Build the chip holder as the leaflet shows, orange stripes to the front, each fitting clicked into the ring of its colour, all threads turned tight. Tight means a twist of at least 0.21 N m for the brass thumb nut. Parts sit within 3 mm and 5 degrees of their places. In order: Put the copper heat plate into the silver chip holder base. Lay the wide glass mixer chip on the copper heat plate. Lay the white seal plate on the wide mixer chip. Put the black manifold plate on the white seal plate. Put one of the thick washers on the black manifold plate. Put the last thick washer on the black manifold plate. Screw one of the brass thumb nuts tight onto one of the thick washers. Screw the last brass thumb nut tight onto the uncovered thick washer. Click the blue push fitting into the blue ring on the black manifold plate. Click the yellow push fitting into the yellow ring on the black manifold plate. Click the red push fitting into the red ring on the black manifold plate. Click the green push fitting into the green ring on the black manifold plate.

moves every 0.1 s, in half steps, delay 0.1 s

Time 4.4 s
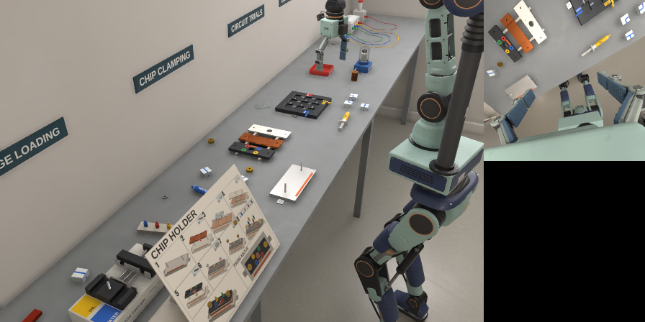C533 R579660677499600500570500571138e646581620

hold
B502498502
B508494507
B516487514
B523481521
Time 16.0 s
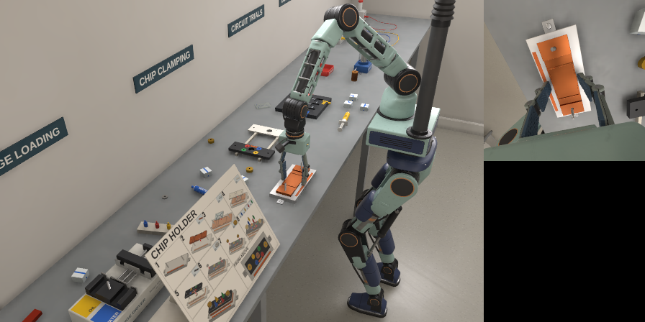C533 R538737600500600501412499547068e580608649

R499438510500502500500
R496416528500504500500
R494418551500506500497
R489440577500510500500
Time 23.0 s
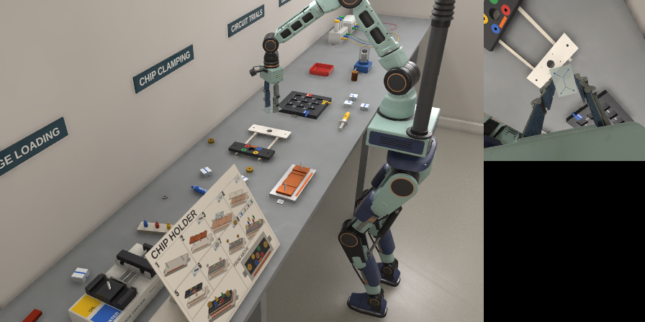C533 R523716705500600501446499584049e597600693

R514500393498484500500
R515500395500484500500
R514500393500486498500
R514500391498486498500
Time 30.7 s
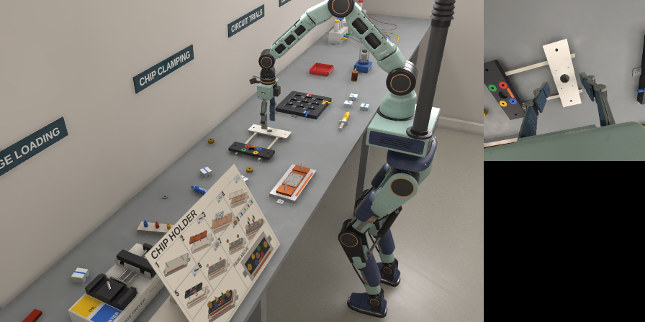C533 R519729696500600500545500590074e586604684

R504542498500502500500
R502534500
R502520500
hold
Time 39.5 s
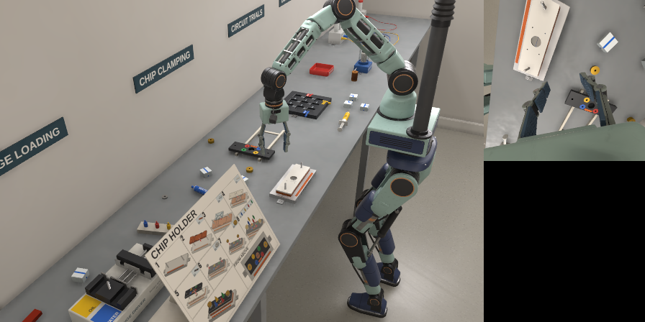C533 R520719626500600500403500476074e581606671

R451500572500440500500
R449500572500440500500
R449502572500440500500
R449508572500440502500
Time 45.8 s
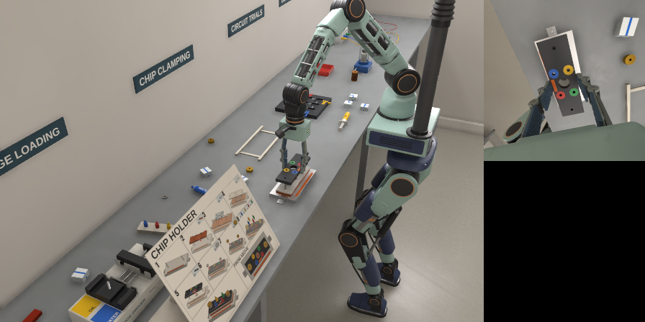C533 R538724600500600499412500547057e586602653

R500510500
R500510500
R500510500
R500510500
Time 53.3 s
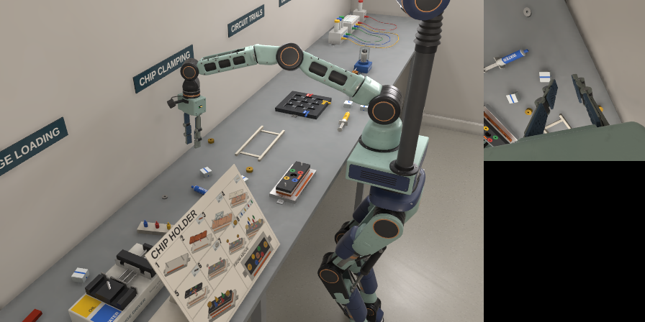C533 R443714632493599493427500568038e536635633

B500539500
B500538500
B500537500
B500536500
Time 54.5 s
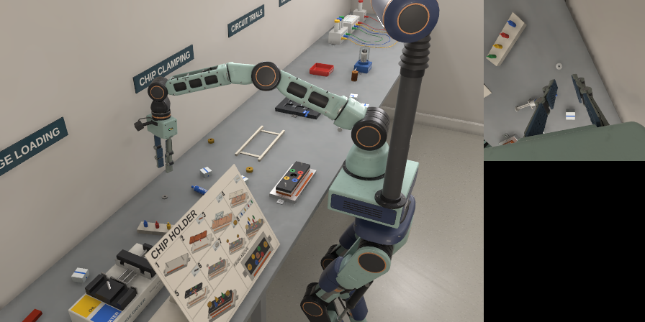C533 R422714594493599493427500568038e514635593

B500519500
B500517500
B500515500
B500512500
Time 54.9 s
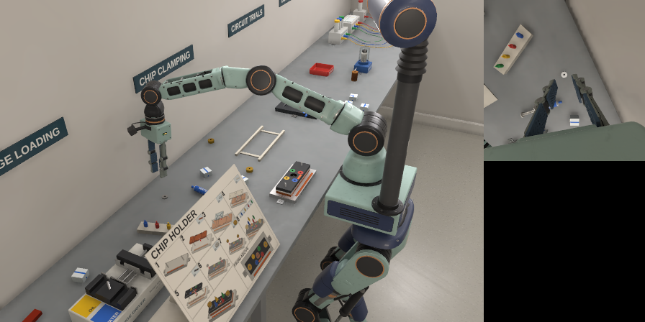C533 R418714586493599493427500568038e510635586

B500509500
B500506500
hold
hold
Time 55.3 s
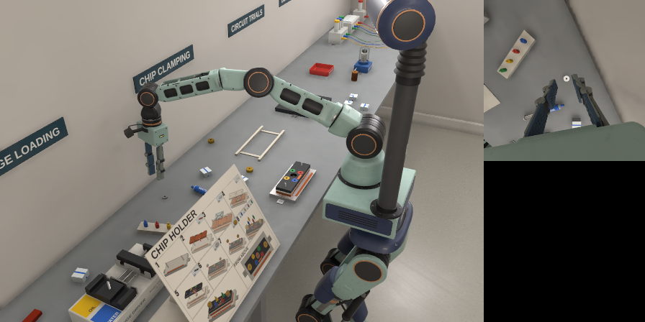C533 R416714583493599493427500568038e508635582

hold
hold
hold
R502520500
R502542500
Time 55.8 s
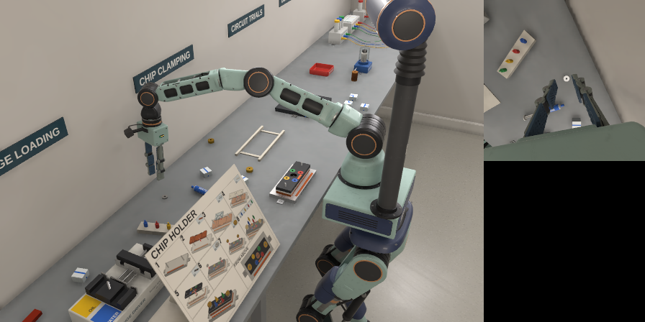C533 R416714583493599493427500568038e508635582

R502560500
R502564498
R502556500
R500540500
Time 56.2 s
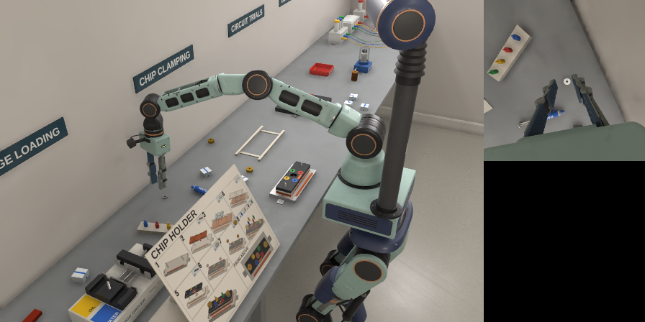C533 R417726583493599493427500568038e507638583

R498518502
R500506500
hold
hold
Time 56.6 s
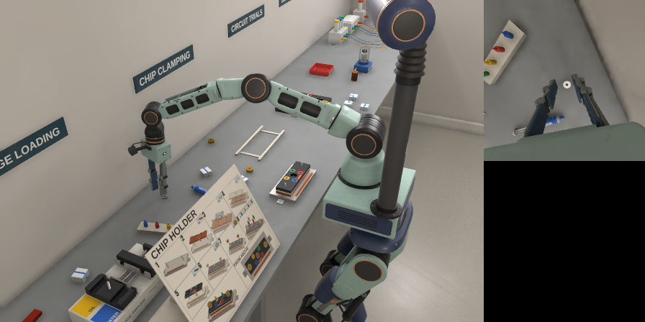C533 R417731583493599493427500568038e507640584

R507518510
R511536517498500500500
R511544517
R507538510
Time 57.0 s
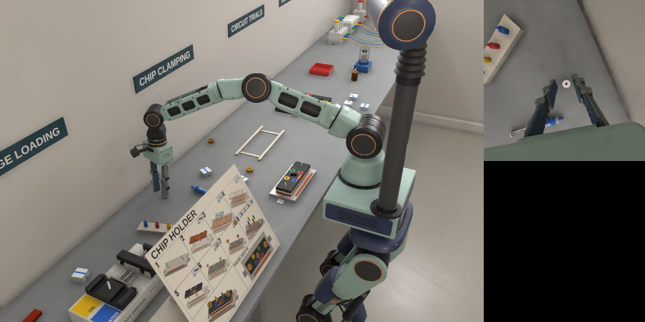C533 R418735585493599492427500568038e507641585

R504522502
hold
R500502500
R500502500500500500478
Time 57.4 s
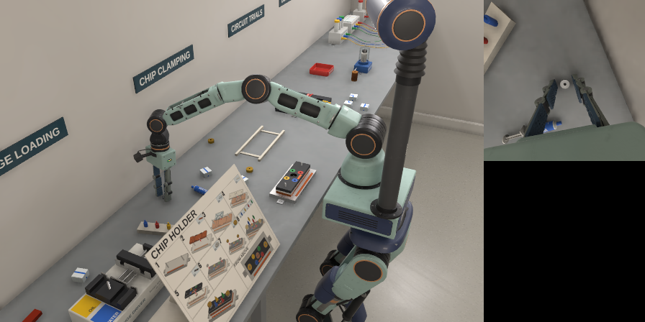C533 R419740586493599492427500568038e507642587

hold
hold
hold
hold
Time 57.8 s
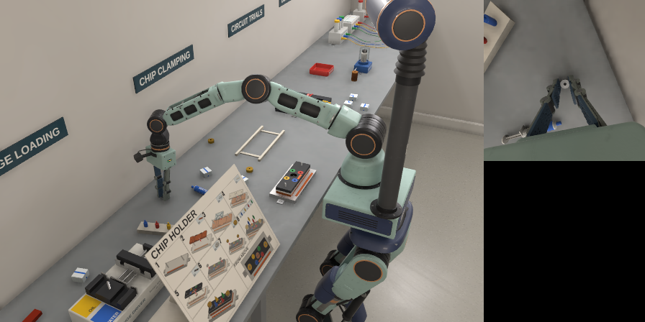C533 R419740586493599492427500568021e507642587

hold
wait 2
R500468502
R504434504
R519412513
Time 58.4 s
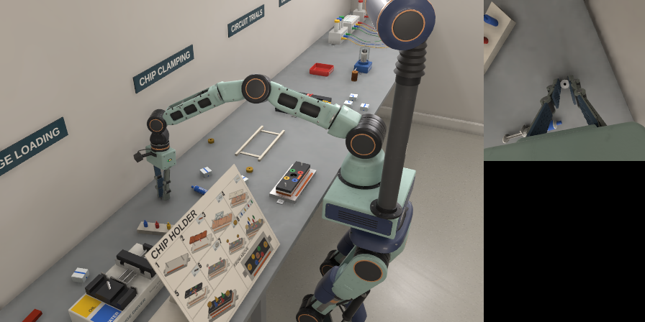C533 R419738586493599492427500568020e507641587

R534412524
R553424538
R572446549
R582472556
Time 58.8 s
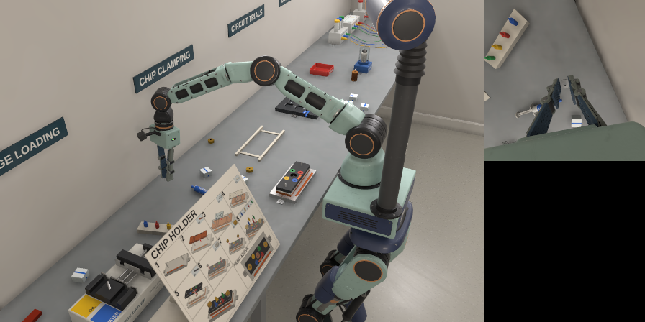C533 R424721590492599492427500568020e516626589

R586488560
R589496562
R589498562
R589500562
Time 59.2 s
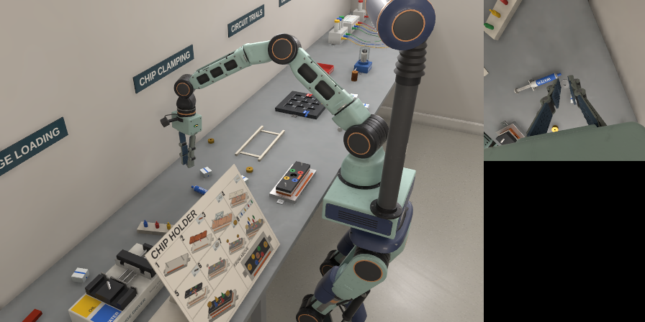C533 R444716604492599492427500568020e530613597

R588498560
R588498560e564472526
R589498562e562476524
R587498562
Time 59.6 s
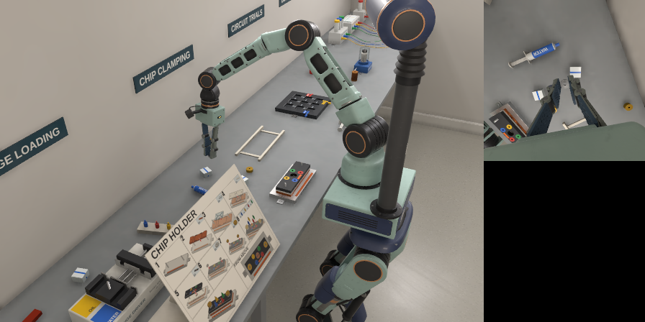C533 R464716617492599492427500568020e544605602

R586498560
R586498560
R586500560
R588500560
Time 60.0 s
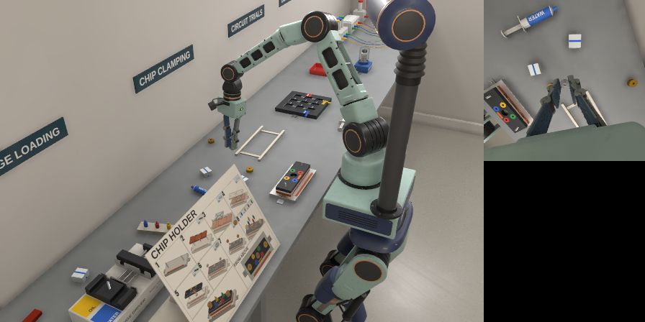C533 R483715631492599492427500568020e557601605

R589498562
R589498562
R589500562
R586498560
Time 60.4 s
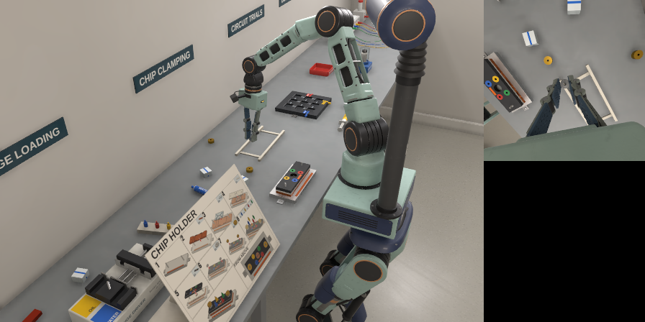C533 R502715644492599492427500568020e568598607

R587498562
R587498562
R589500562
R588498560
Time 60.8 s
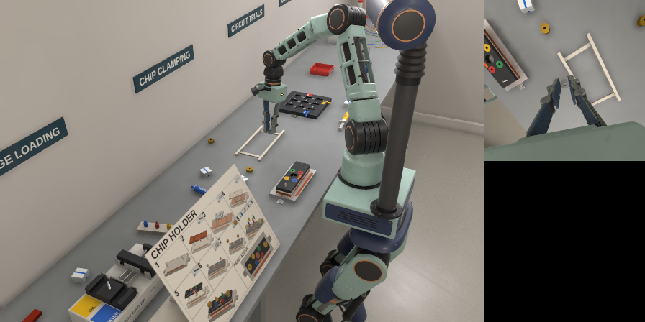C533 R521715658493599492427500568020e577598609

R588498560
R587498562
R587500562
R587500562
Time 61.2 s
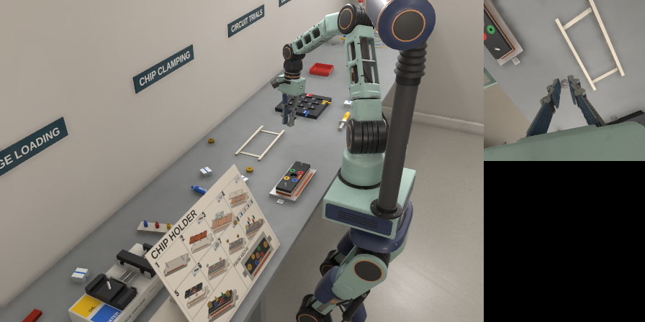C533 R538714669493599492427500568020e586600613

R589500562
R588500560
R582498558
R570498549
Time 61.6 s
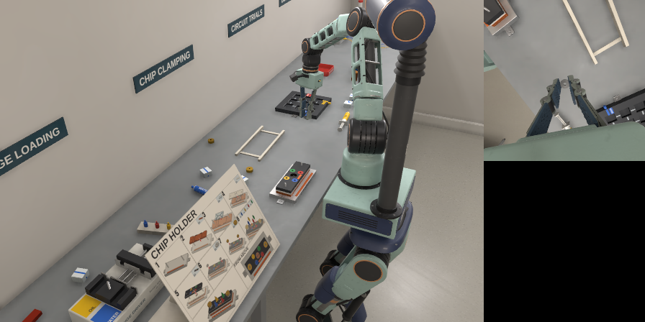C533 R560714684493599492427500568020e593604617

R553500536
R529500520
hold
hold
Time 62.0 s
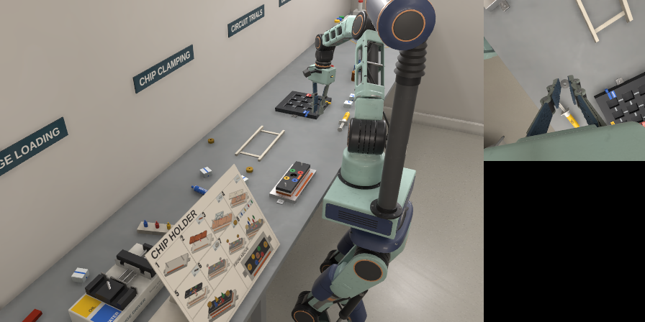C533 R572714692493599492427500568020e598608621

hold
hold
B498502500
B495507500
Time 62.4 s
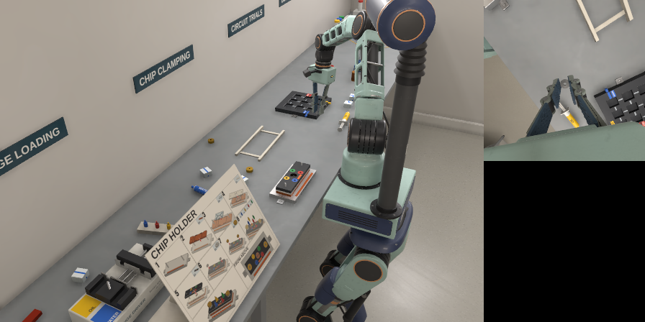C533 R571714693493599492427500568020e598608621

B491513500
B487518500
B484523500
B481527499
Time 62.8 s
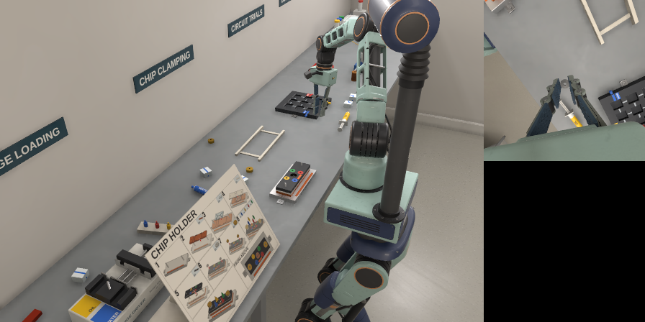C533 R572714687493599492427500568020e598608615

B479530499
B477533499
B475535500
B474536500
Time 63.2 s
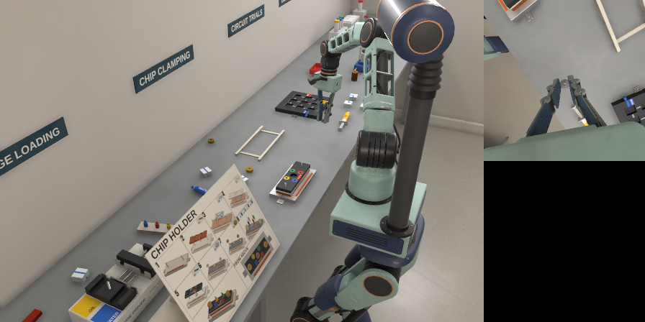C533 R574714671493599492427500568020e601608599

B474537500
B474537499
B475535499
B476533499
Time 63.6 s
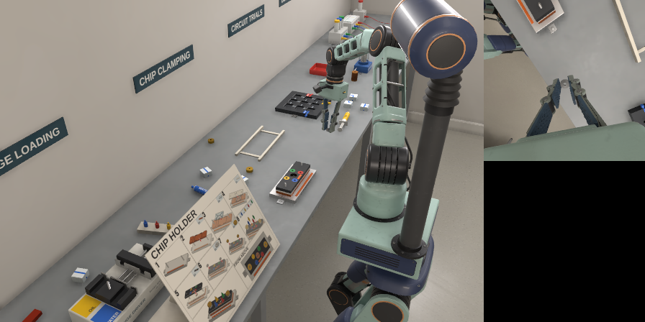C533 R577714652493599493427500568020e603608580

B478531500
B481528500
B483524500
B486520499
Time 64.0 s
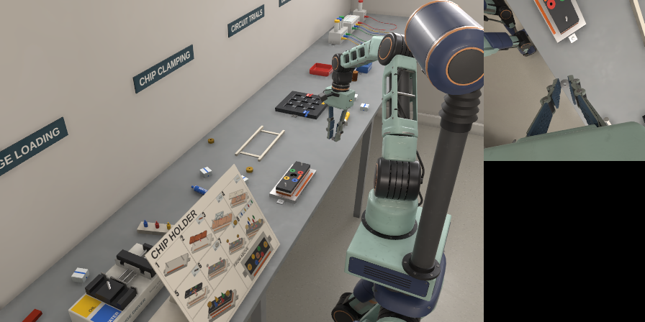C533 R579714635493599493427500569020e605608563

B489515500
B493510500
B497505500
B500503500
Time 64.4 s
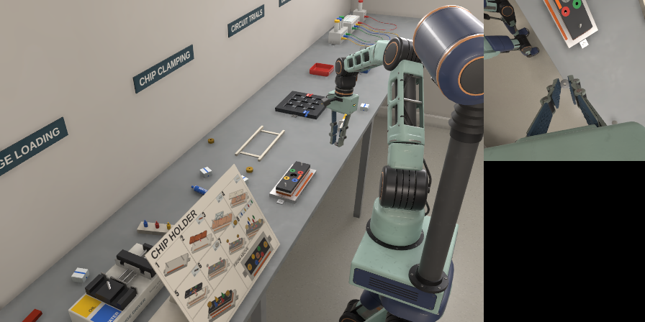C533 R580714626493600493427500569020e606608555

B502504500
B504509500
B505514500
B507519500
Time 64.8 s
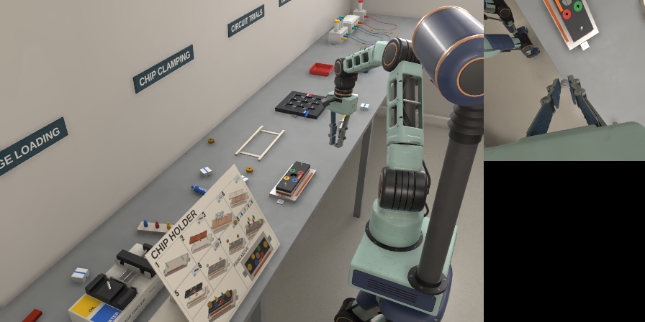C533 R579714625493599492427500569020e605608553

B508523500
B509527500
B511530500
B512532500
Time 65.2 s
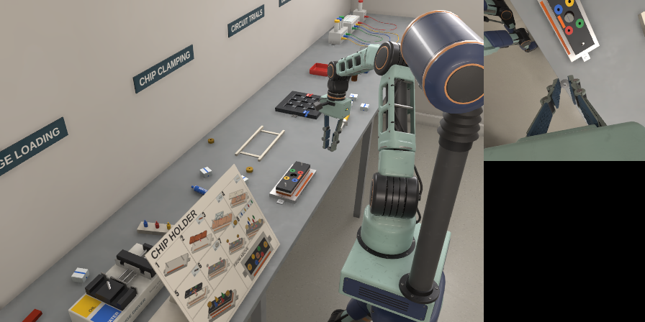C533 R571714618493599492427500569020e597608546

B513534500
B513536500
B514536500
B514537500
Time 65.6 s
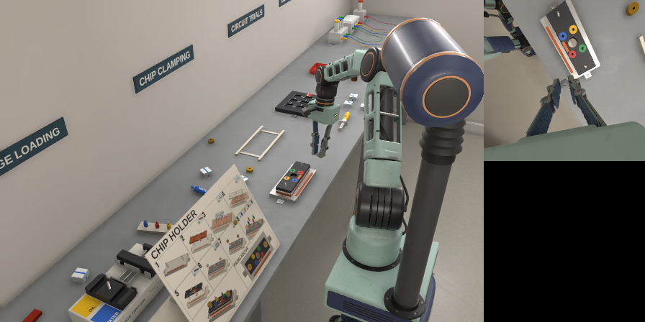C533 R561714609493599492427500569020e585608536

B514537500
B514537500
B513536500
B513535500
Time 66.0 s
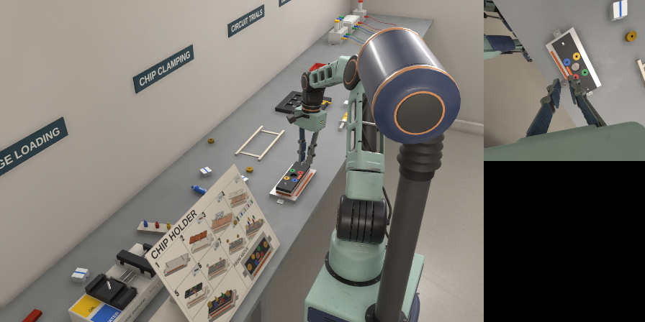C533 R546714596493599493427500569020e572608525

B512531500
B511529500
B509526500
B508522500
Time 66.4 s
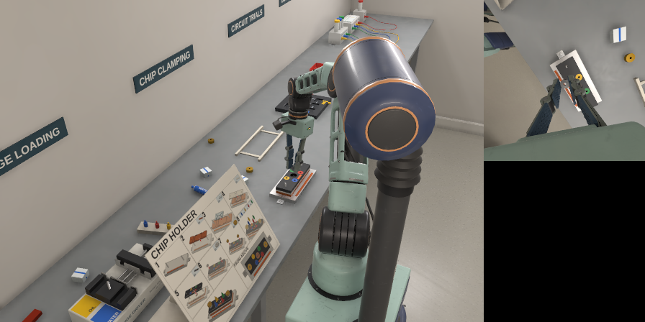C533 R536714588493600493427500569020e561608515

B507518500
B505514499
B503509500
B502505500
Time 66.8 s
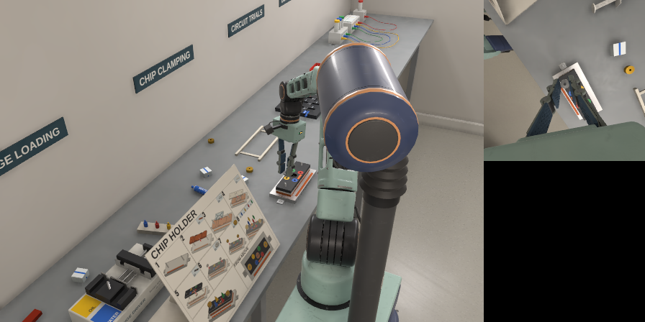C533 R529714581493599493427500569020e554608509

hold
hold
hold
hold
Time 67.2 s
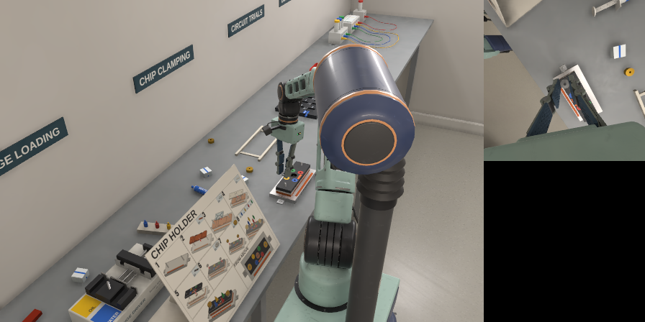C533 R527714580493599493427500569020e553608508

hold
R496514496
R493526490500498500500
R491530491
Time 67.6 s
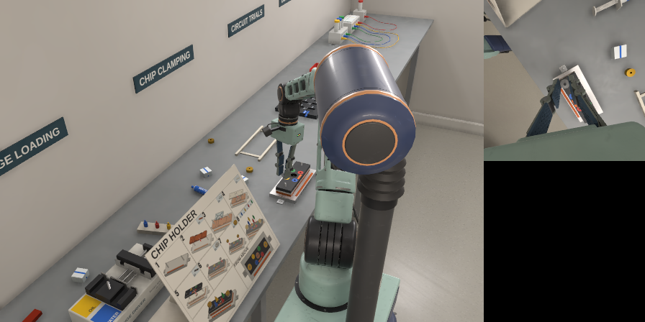C533 R527716579493599492427500569020e553608508

R494524494500498500500
R498516496
hold
hold
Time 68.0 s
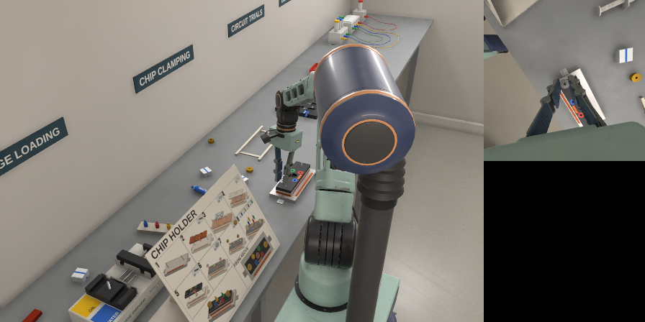C533 R526720578493599492426500568020e553609509

hold
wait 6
R507510517
R515518533
R512518531
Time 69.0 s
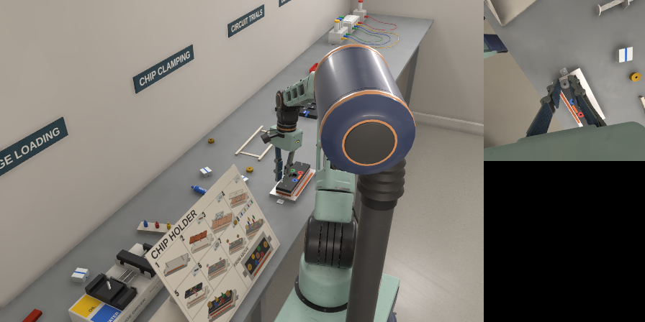C533 R526721579493599492426500568020e553610510

R507510517
R505508508
R502510502
R500512500
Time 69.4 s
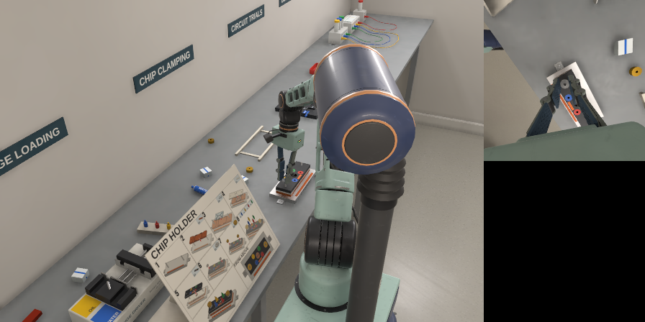C533 R528724584493599492426500568020e553615514

R500512500
R500512500
R500514500
R500516500
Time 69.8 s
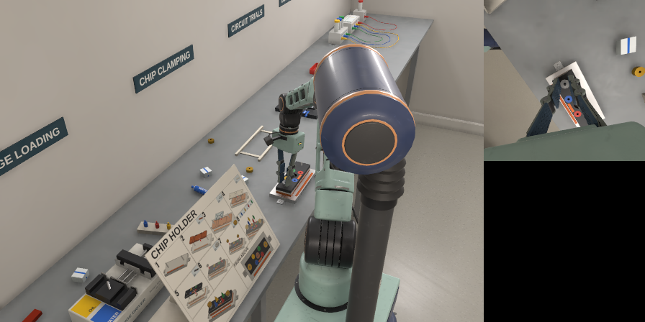C533 R528727584493599492426500568020e553616515

R500514500
R500508500
hold
hold
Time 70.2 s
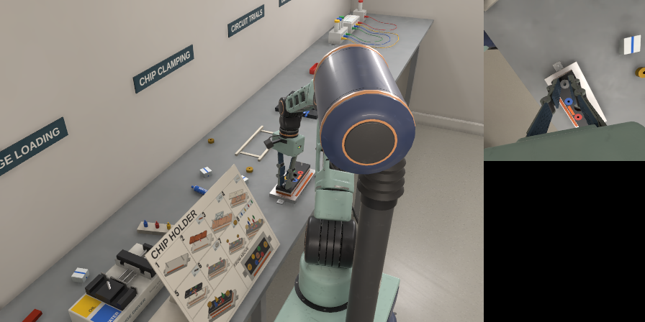C533 R528729584493599492426500568020e554617515

R500500500500500500512
hold
hold
hold
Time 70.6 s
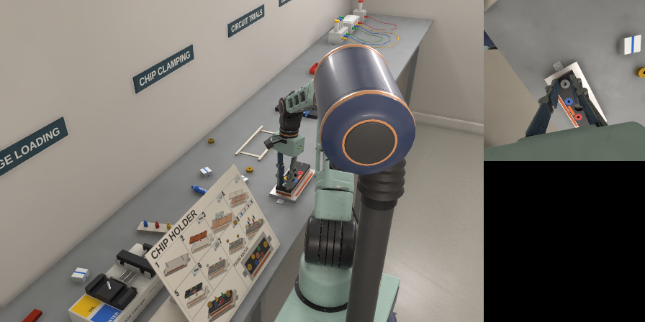C533 R529729584493599492426500568032e553617515

hold
hold
R498466498
R494430494500500500506
R483406483500504500500
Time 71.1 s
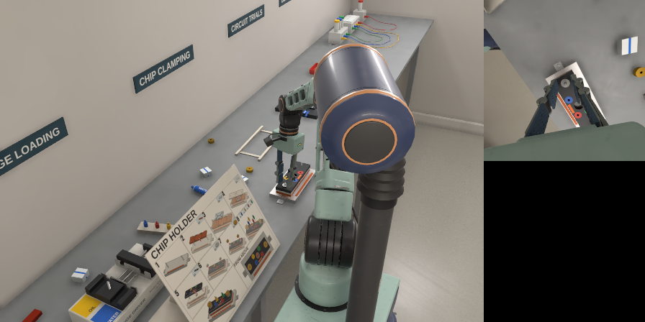C533 R528724584493599492426500568033e553616515

R472406470500506500500
R459408459500508498500
R454410451500508498500
R450412448498510498500
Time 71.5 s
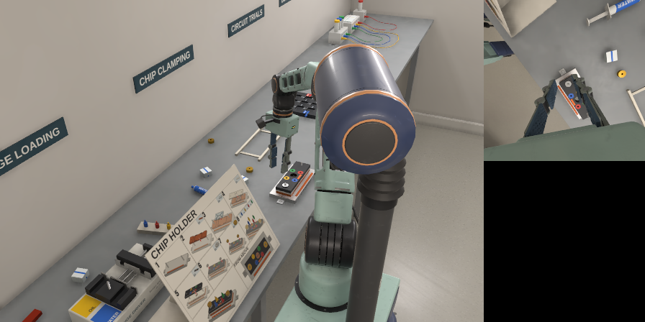C533 R521704577494600493430500571038e550604505

R450414448498510498500
R448416450498510498500
R450418448500508498500
R446422444500510500500
